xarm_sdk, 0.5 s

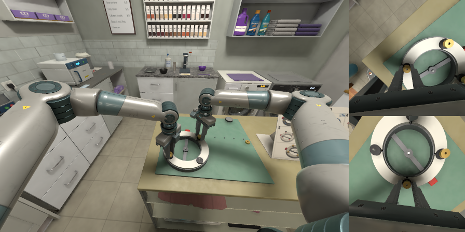R 573 -297 905, 0 0 -100, 96 27 0, 37. L 497 -95 905, 0 0 -100, 65 -76 0, 24. Base. Camera 141 -24 1417, 78 -20 -60, -26 -97 0
right.set_servo_cartesian([572.6, -296.9, 905.5, -179.9, 0.1, 105.4])
right.set_gripper_position(243)
left.set_servo_cartesian([497.5, -94.9, 904.7, 179.9, -0.2, 40.4])
left.set_gripper_position(160)
base.move(0.0, 0.0, 0.0)

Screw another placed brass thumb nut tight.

right.set_servo_cartesian([571.9, -297.0, 905.7, -180.0, -0.1, 177.9])
left.set_servo_cartesian([496.7, -95.6, 904.6, 179.9, -0.1, -32.3])
left.set_gripper_position(0)
